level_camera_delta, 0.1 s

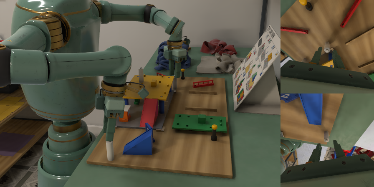R -111 436 771, -19 98 -5, 27 0 -96, 40. L 137 453 1313, 0 100 0, 50 0 -86, 35. Base. Camera 1338, -2 38 92, 100 4 0

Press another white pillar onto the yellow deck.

R500500500 L500529501500500500500 B500500500
